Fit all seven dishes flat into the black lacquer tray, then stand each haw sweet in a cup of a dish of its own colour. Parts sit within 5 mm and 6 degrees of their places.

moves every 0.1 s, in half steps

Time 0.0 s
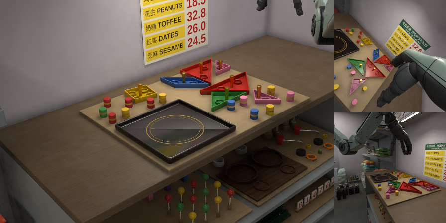C528 R588603619500600500418500558115t519487648i527625649m505626650r484626645e605593535

hold
Rm500498500
Ri497500500m500477498r500488501
Ri495500500m501448482r500451492
Ri493500499m502437455r502431465
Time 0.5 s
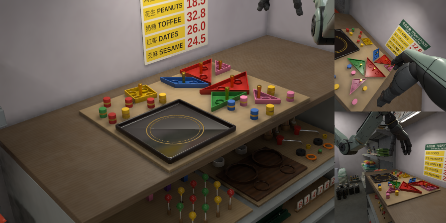C528 R588603619500600500418500558105t519487648i524625649m505596645r484605646e605593535

Rm502456451r503443438
Rm502482466r504475447
Rm501496487
Rm500499492r500500492
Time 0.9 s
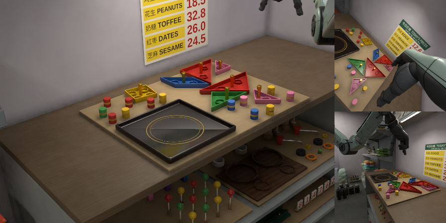C528 R588603619500600500418500558081t520487647i520621650m508553595r487548582e605593535

Ri500501500
R497504501500502500500t500503501i500497500
R495510501500504500500t500507501i500493500
R492516502500506500500t500510501i500491500
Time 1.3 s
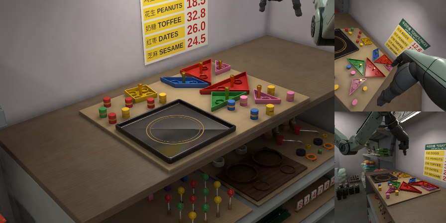C528 R588604619500600500419500559078t520489648i520618650m507552590r487548580e604594535

R489522503500508500500t500510500i500491500
R484530504502512501500t500510500i500491500
R480536507502516501500t500510500i500490500
R475542507500516500500t500511500i500489500
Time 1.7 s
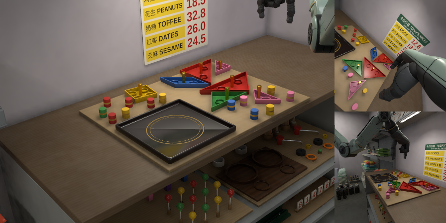C528 R584611620499600500425499566055t520504649i520604650m507552590r487548580e601599532

R474544508503518499500t500511500i500489500
R474544508503518499500t500511500i500489500
R476544509502518501500t500510500i500490500
R474544508502520501500t500510500i500490500
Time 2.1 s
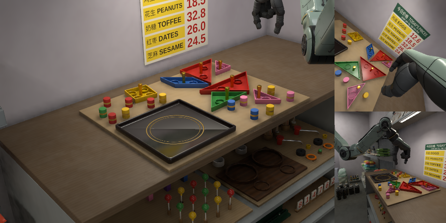C528 R579620623499600501435499576035t520518649i520590650m508552590r487548580e597604527

R474544508503520499500t500510500i501489500
R474542508503518499500t500510500i500495500
R474542508502518501500t500510500i500495500
R476538509502520501500t500502499i500494499m500500499r500500499
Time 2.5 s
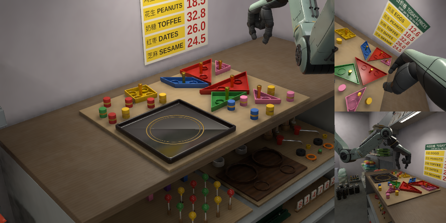C528 R573630625499600502447498585018t520530649i520581650m508552590r487548580e592609522

R474538508502520501500t501510497i502484496m500500497r500500497
R474536508503520499500t500501500i500499500m501500500r499500500
R474536508503518499500t500503500i500499500r500500501
R474536508502518501500t500510498i501494498m500500498r500500498
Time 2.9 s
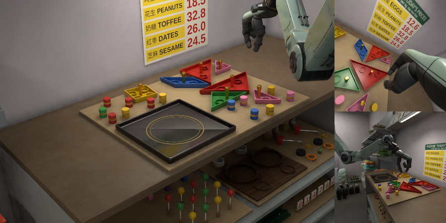C528 R568639627500600503460497592010t520534648i521574649m508552589r486548579e588612519

R473534510502520501500t499499501i499504501m499500501r500500501
R474532508501520498500r500500501
R474532508500518500500
R474532508502518501500t500498500
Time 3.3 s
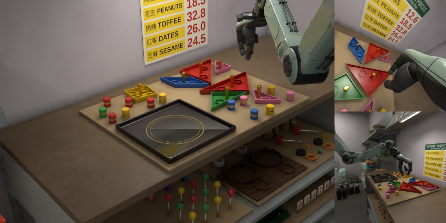C528 R562646629500600503474497597012t519534649i521577650m508552590r487548580e584613517

R474532508503520499500
R474532508502520501500i500501500
R474530508502518501500
R476530509502518501500
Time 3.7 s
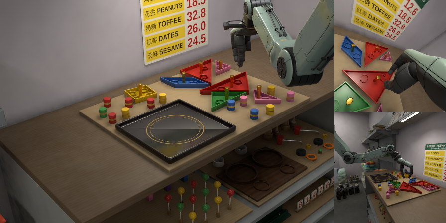C528 R556653631500600504489496599012t519534648i521578650m508552590r487548580e580613516

R477532508502518501500
R481530505501514498500
R489526503501508498500
R495520501
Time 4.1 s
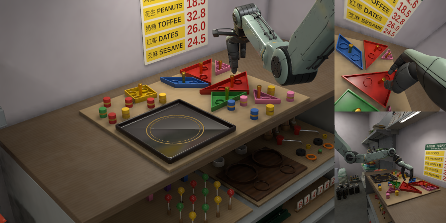C528 R553659633500600504499496600012t519534648i521578650m508552590r487548580e576613517

R497518501
R500514500
hold
hold
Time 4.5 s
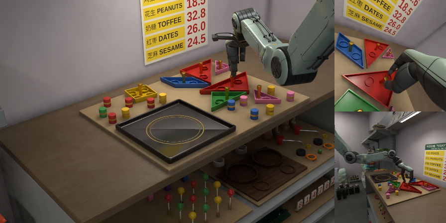C528 R552663633500600504500496600012t519534648i521578650m508552590r487548580e576613517

hold
R500514500t500501500i500498500
R500528500t500504500i500495500
R500526500500502500500
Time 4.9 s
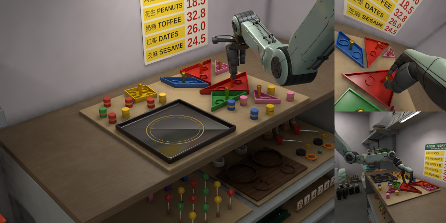C528 R552666633500600504500496600010t519535648i521576650m508552590r487548580e576613516

R500516500t500504500i500495500
R499508502t500503500i500495500
R500502500t500503500i501495500
Rt500501501i500500499
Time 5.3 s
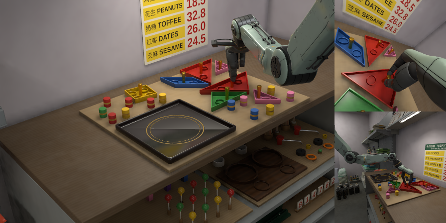C528 R552668633500600505500495600004t519539649i521571651m507552590r487548580e576613517

Rt501503499i501496498m500500499r500500499
Rt501505498i501493498m501499496r500500496
hold
R500496500m500500496r500500496
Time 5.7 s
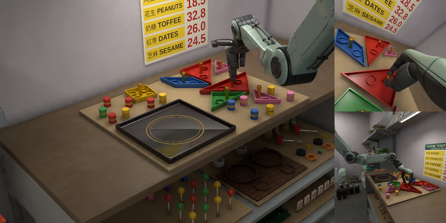C528 R552668633500600504500496600003t520540648i522570650m508552588r487549577e576613516

R498482499m500500496r500500497
R496464495500496500500t501506499m500500496r500500497
R482440478500488500500m500500496r500501497
R469430457500480500500
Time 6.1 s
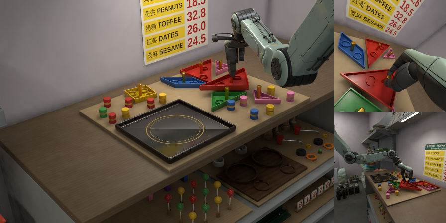C528 R551661631500600505496496600003t520539649i522570650m508552582r487549572e576614515

R454446439500470500500t500506498m500500497r500501498
R444472429499464502500
R440488424499462502500m500501498r500501498
R440496424498462499500
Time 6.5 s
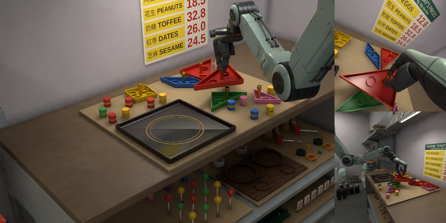C528 R539653616499600505472495596003t519539648i522570650m508552579r487550570e576620506

R441500425498462499500
R440500424497460501500
R440500424497460501500
R440500424499462502500
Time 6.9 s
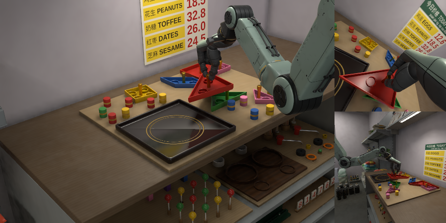C528 R526653600498600504445495583003t519539648i522570650m508553579r487551569e575624498

R441500422499462502500
R439500421497462501500
R440498424497462501500
R440500424497460501500
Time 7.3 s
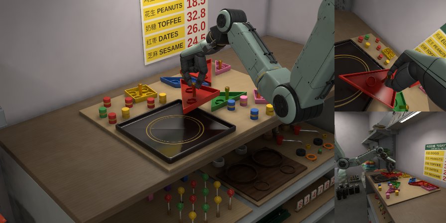C528 R512653583497600504424496565003t519539648i522570650m508553579r487551569e574627492

R440500424499460502500
R440500424499462502500
R441500422497462501500
R440500424497462501500
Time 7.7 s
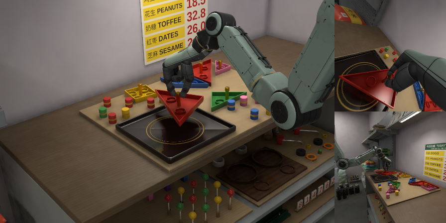C528 R499653566496600502408496539003t519539648i522570650m508553579r487551569e571628488

R440504424499462502500t502506499m500501499
R440508424499460502500
R441516425498462499500
R445524432498466499500
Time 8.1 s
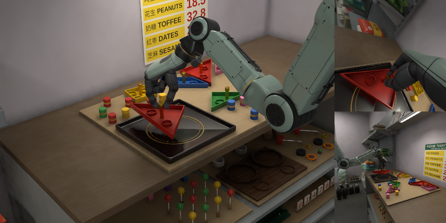C528 R486655549496600501401496511004t520539649i522570650m508554578r487551569e567628485

R464532454499478502500
R484532479499490502500
R497520494
hold
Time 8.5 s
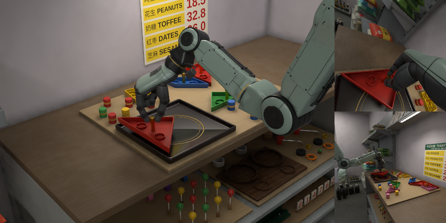C528 R481661543496600500400496500004t520539649i522570650m508554578r487551569e566628484

hold
hold
R502502501498500503500
R504508500495500504500
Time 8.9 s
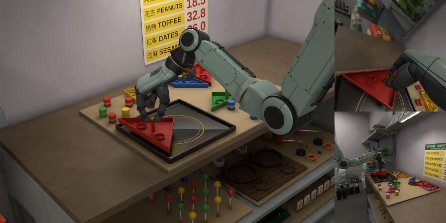C528 R481662543495600499400495500004t520539649i522570650m508554578r487551569e566628484

R504514500
R502514501499500502500
R500514500
R498514499
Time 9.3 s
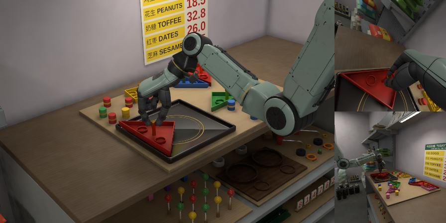C528 R481665543493600498400493500004t520539649i522570650m508554578r487551569e567629483

R495510497
R494506494t500505499i500496499
Rt500502500i500499500
R499502497t500499500i500501500
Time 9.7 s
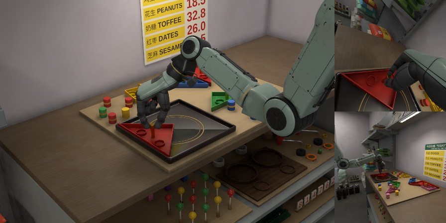C528 R480667542493600498400493500005t519539649i521570650m508554578r487551569e567629483

hold
R500502500t501499500i500501500
Ri500501500
Rt501497500i500503500
hold
Rt500498500i499504500m500500502r500499502
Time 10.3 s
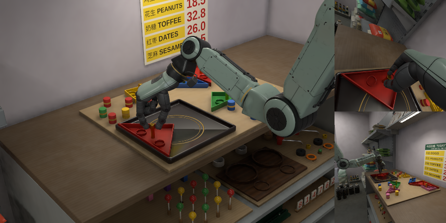C528 R480667542493600498400493500009t520535649i522573650m508554578r487551569e567629483

R500498500t499500500m500499506r500498506
R500482500t499498500i499505500m500500505r500499507
R495464497t500499500m500499507r500499506
R471448490t500499500m500499506r500500504
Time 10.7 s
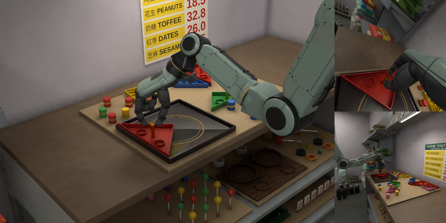C528 R480663542493600498400493501013t520534649i520578650m508553584r487549576e567629483

R443442483r500500503
R416454477501502498500m499500503r500500502
R400474473
R393486469m500500501
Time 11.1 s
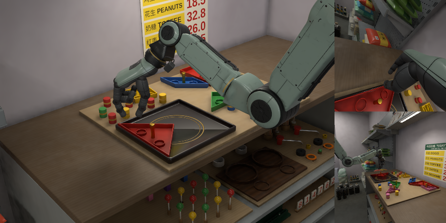C528 R463653537494600498400494501013t520534649i520579650m508552589r487548579e556624486

R394492467502502501500
R396498468503502499500
R393502469503502499500
R395506470502502501500
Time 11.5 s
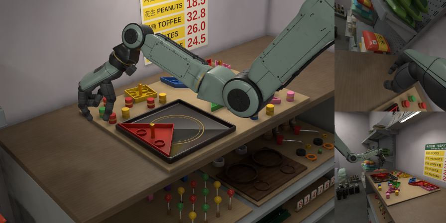C528 R439653531496600499400496503013t520534649i520579650m508552589r487548580e541616488

R403508472
R429512480502502501500
R457514487
R481510494
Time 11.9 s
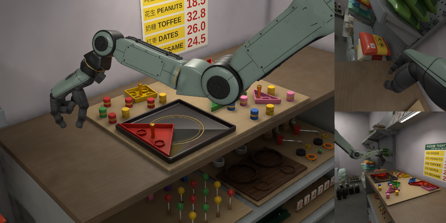C528 R423655526497600500400497503013t520534649i520579650m508552589r487548580e530608488

hold
hold
hold
hold
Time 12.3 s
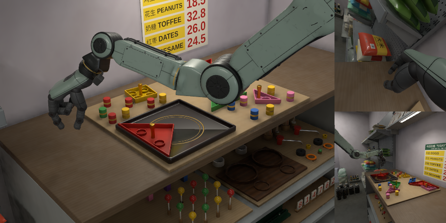C528 R422655526496600500400496504013t520534649i520579650m508552589r487548580e530608487

B500500497
B498500488
B496500475
R502498504 B495500463
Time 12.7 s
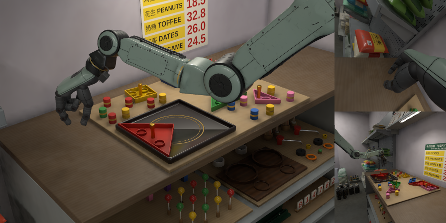C528 R426656532496600501400496507013t520534649i520579650m508552589r487548580e532608490

R504498505 B494500454
B492500447
B492500443
B492500442
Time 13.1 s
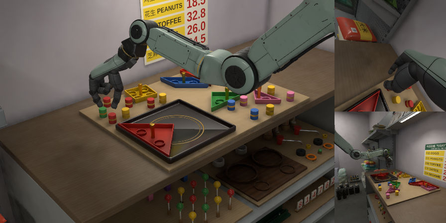C528 R449655561496600501403496525013t520534649i520579650m508552589r487548580e543608499

B492500445
B493500450
B494500458
B495500468
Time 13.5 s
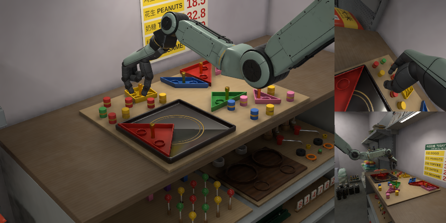C528 R470655581496600501408496539013t520534649i520579650m508552589r487548580e555608507

B497500481
R498500496 B499500493
B500500499
B500500499
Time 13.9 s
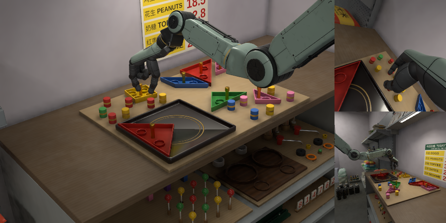C528 R473655584496600502409496541013t520534649i520579650m508552589r487548580e559608508

B499500497
B499500495
B499500493
B499500491
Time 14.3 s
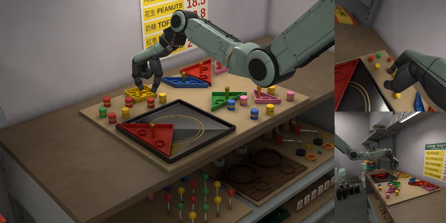C528 R476655586496600502410496543013t520534649i520579650m508552589r487548580e560608508

B499500490
B499500489
B498500488
B498500487
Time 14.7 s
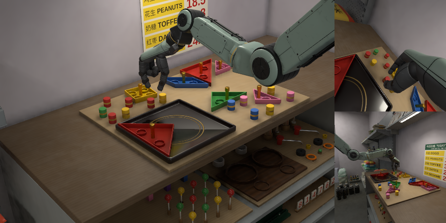C528 R482656590496600502411496546013t520534649i520579650m508552589r487548580e562608509

B498500486
B498500486
B498500485
B498500484
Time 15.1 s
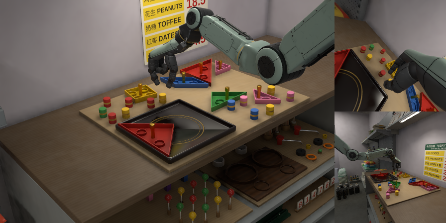C528 R490655595496600502413496550013t520534649i520579650m508552589r487548580e566608511

B497500483
B497500483
B497500483
B498500483
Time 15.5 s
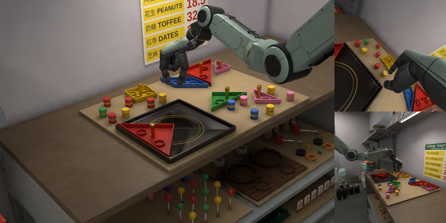C528 R499655600496600502416496554013t520534649i520579650m508552589r487548580e571608512

B498500483
B498500483
B497500483
B497500483
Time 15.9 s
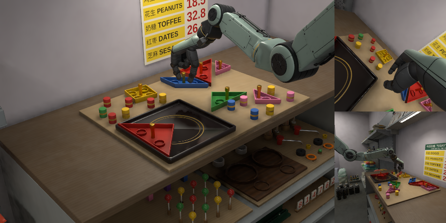C528 R507656605497600502419496558013t520534649i520579650m508552589r487548580e576608513

B498500484
B498500485
B498500486
B498500486
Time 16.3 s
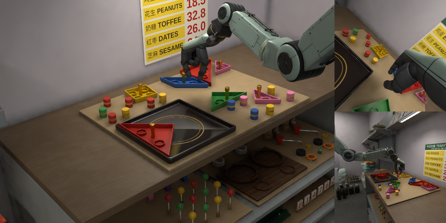C528 R517656609497600503422496562013t520534649i520579650m508552589r487548580e580608514

B498500487
B498500489
B499500490
B499500491
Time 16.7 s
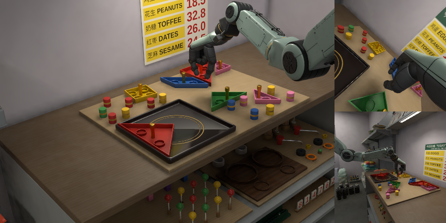C528 R523655612497600503424496565013t520534649i520579650m508552589r487548580e583608515

B499500493
B499500494
B499500495
hold
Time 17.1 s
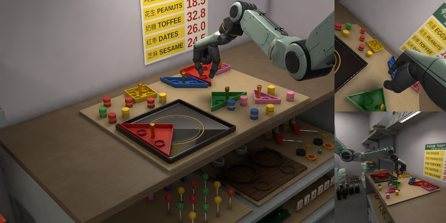C528 R527655613497600503425496566013t520534649i520579650m508552589r487548580e585608515

B500500499
hold
hold
hold
hold
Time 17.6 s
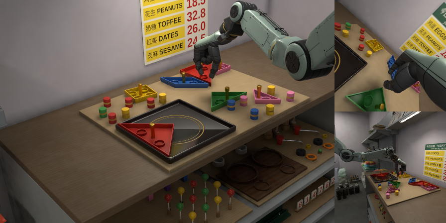C528 R527655613497600503425496566013t520534649i520579650m508552589r487548580e585608515

hold
hold
hold
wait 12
B502500496
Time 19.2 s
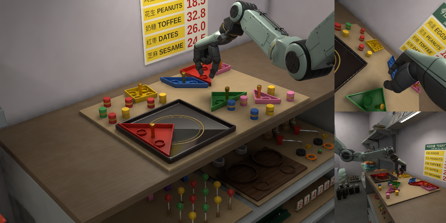C528 R527655613497600503425496566013t520534649i520579650m508552589r487548580e585608515

B508500486
B516500471
R503504506 B523499458
R505504507 B528499450
